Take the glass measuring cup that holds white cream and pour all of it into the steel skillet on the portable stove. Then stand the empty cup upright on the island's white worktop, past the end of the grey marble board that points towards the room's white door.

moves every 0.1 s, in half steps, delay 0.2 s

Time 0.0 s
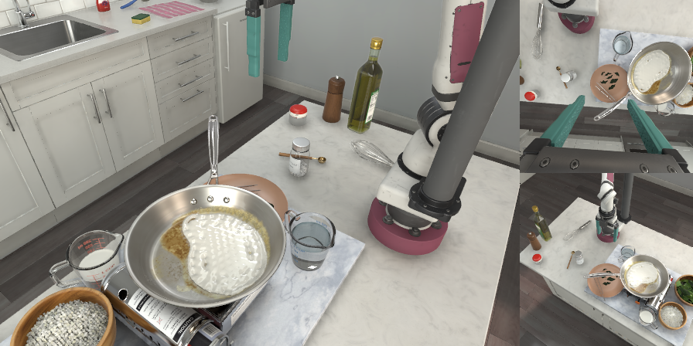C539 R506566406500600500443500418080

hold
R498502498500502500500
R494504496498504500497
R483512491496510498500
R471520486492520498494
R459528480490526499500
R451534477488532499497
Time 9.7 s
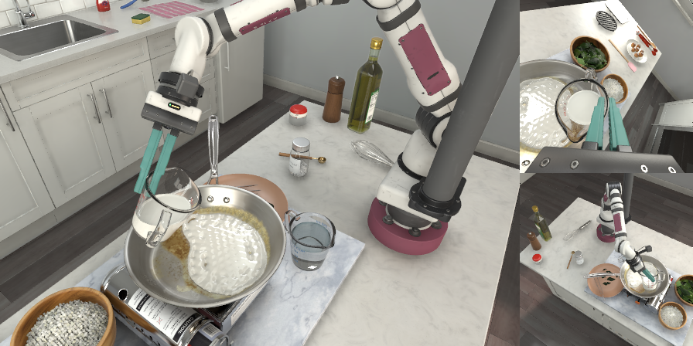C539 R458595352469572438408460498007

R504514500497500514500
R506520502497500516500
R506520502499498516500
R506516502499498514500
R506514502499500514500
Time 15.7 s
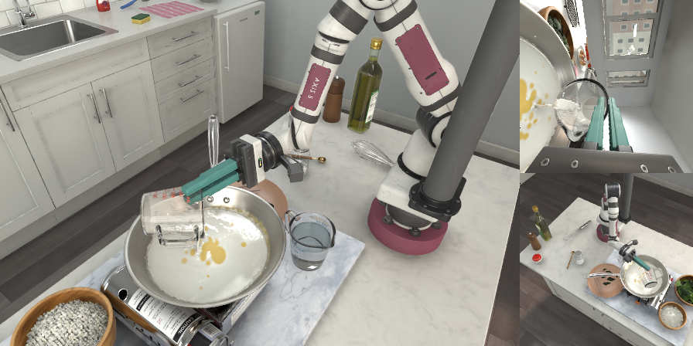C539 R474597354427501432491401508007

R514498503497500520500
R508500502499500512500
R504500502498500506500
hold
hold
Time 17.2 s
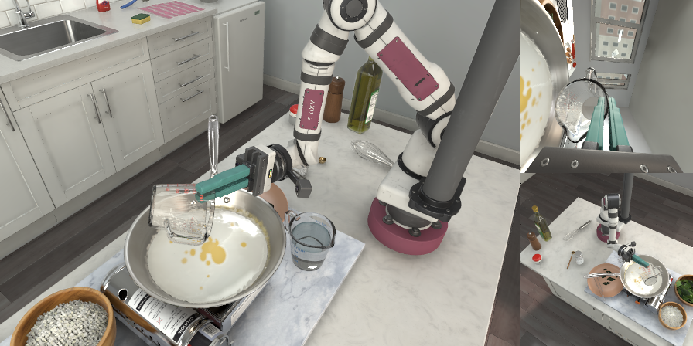C539 R478597354428485432510401511007

hold
hold
hold
hold
hold
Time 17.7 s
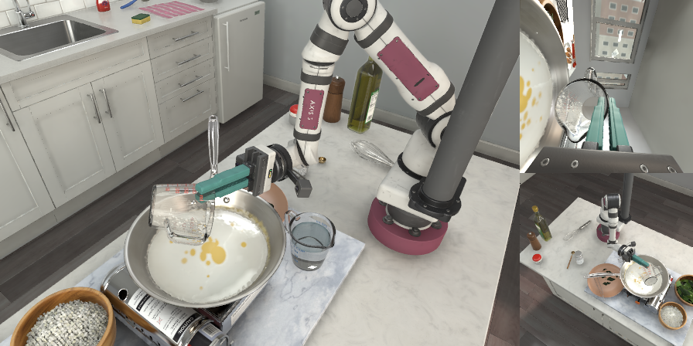C539 R478597354428485432510401511007

hold
hold
R498496498500500498500
R494494498502500494500
R488490497503500486500
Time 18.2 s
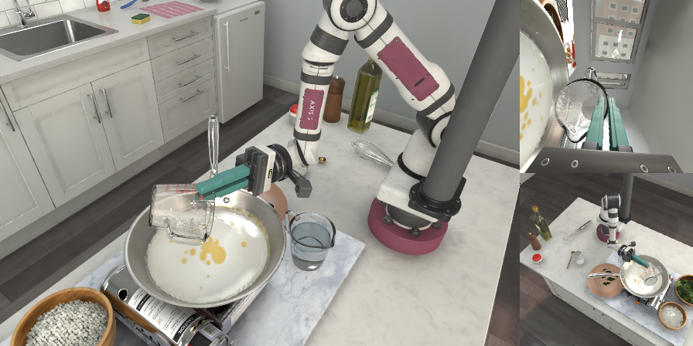C539 R478597354428485432510401511007

R482486497503500478500
R476486497502500470500
R474486497504500466500
R474486497504502466500
R478486499504502466500
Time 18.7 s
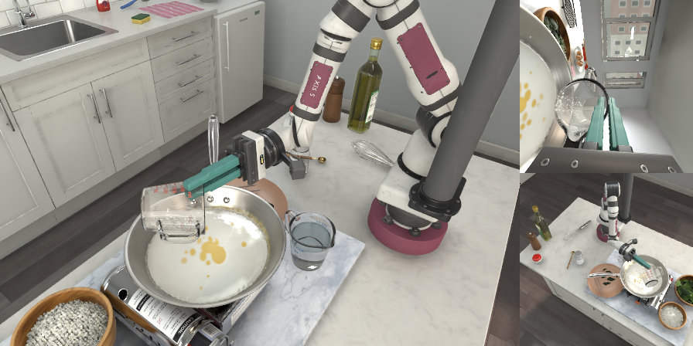C539 R473594353428503431488401507007

R494486508502502464500
R515488523502504466500
R542490542504504466500
R565490555504504466500
R575490562502504466500
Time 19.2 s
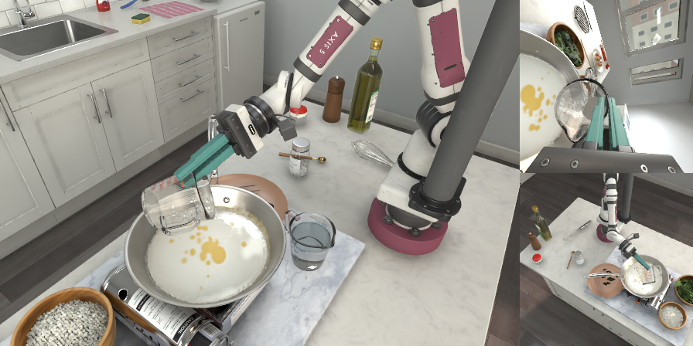C539 R473591357432531433455411504007

R582492564502504466500
R584498566502504466500
R582506568500504466500
R580518566500504468500
R578532564502504468500
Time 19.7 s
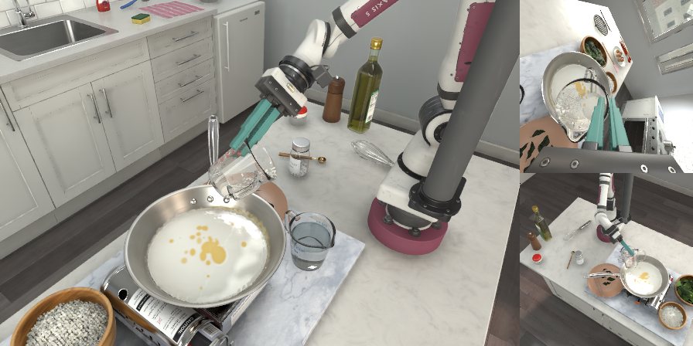C539 R495589375444554437429430503007

R573544562502506468500
R569554562500506468500
R570558564500504468500
R570560564500504468500
R568560564498506470500
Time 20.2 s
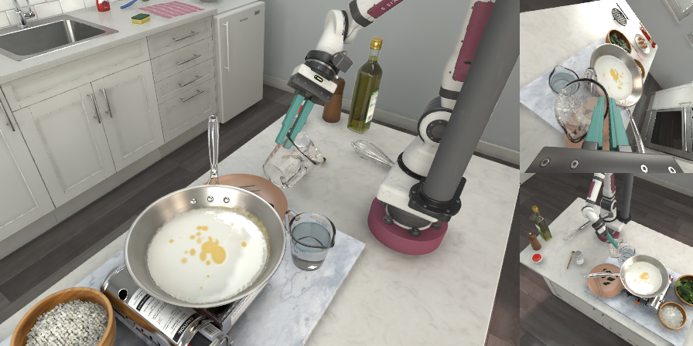C539 R514600394459569441412454507007

R568558566498506470500
R566556567498506470500
R566558567498508470500
R566558567498508470500
R564556567498506470500
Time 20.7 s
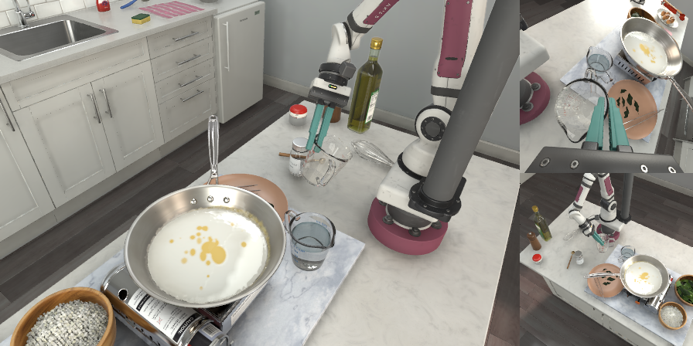C539 R532616413476578442403479513007

R564554567498506472500
R564552567499508474500
R555552559497508478500
R545554546497506484500
R530550528499502490500
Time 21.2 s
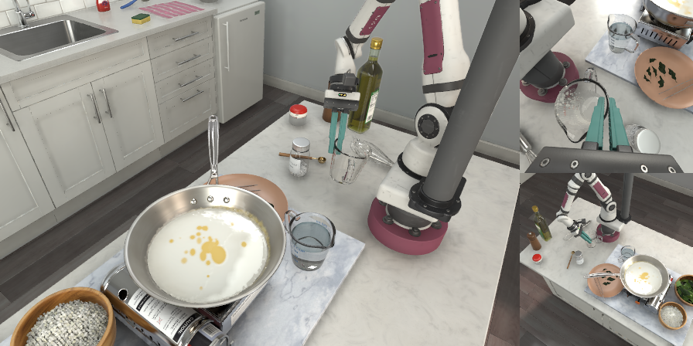C539 R549631432491581443402504521007

R515542511
R506530502
R502518498
R500510498
hold
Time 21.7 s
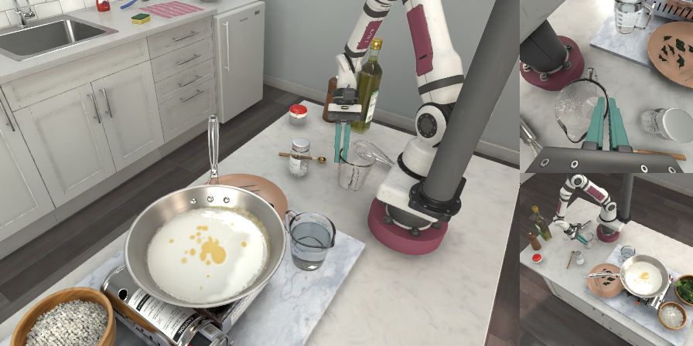C539 R555643438495582442403509522007

R500502500
hold
hold
R500502498500500500533
hold
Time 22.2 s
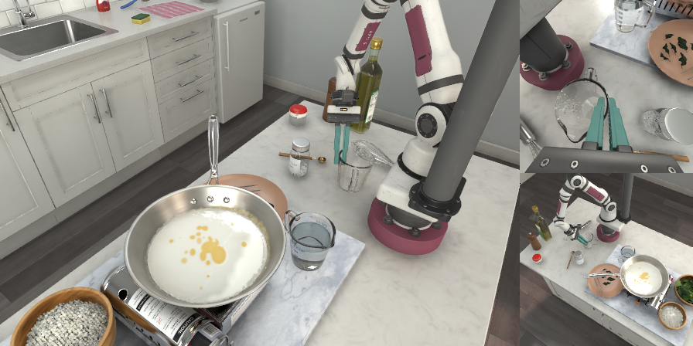C539 R555643438495581442403510522007

hold
hold
hold
hold
hold
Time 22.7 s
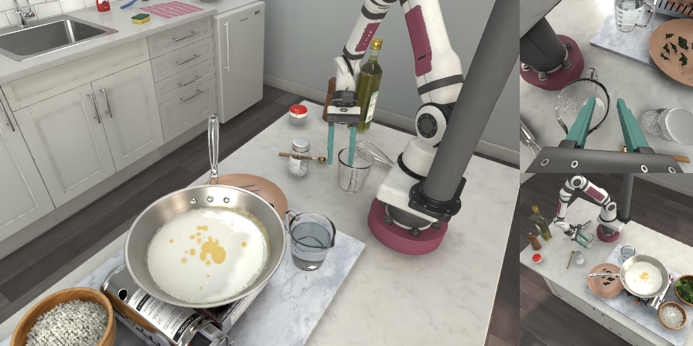C539 R555644437496582442403510522040

R500494502
R500486504
R501470510
R501454516
R503440518
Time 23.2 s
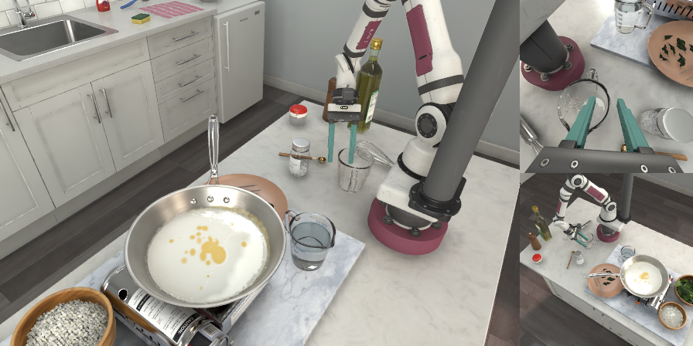C539 R555641438495582442403510522040

R501430520498500500520
R501428520
R501434516500500498540
R501454512
R500474508
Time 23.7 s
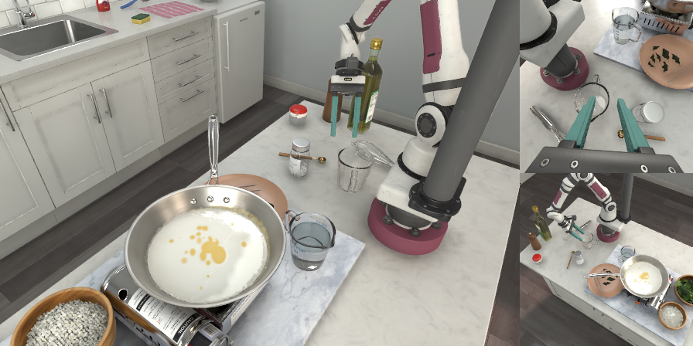C539 R555624443495582442403510522048

hold
R500498500498500500500
hold
hold
hold
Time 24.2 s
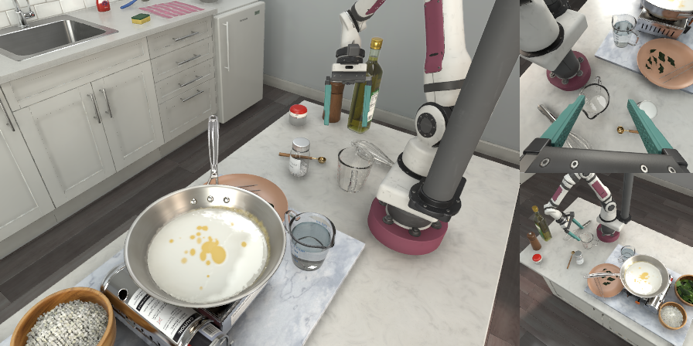C539 R555619445496581442403511522080

hold
hold
hold
hold
hold
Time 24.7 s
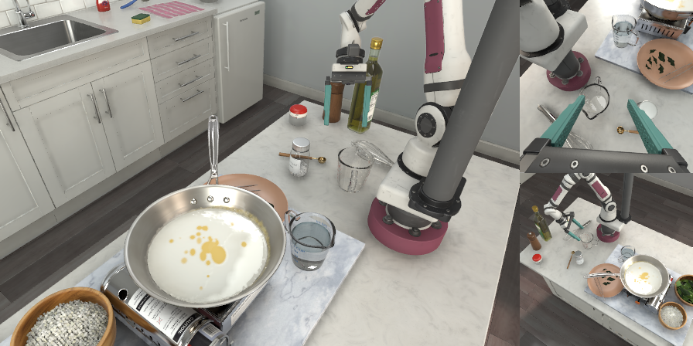C539 R555619445496581442403511522080

hold
hold
hold
hold
hold
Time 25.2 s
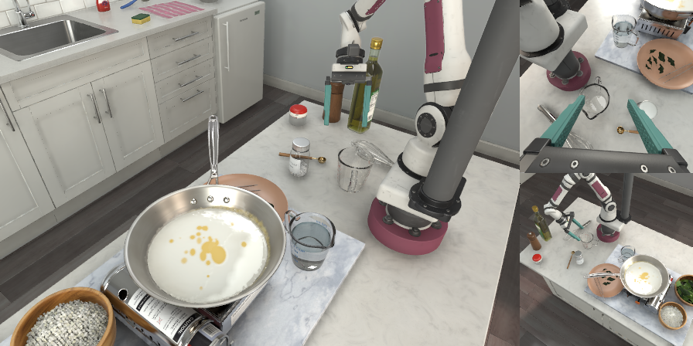C539 R555619445496581442403511522080

hold
hold
hold
hold
hold
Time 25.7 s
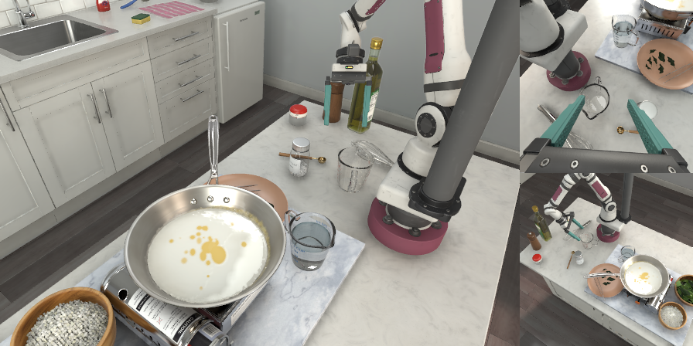C539 R555619445496581442403511522080

done
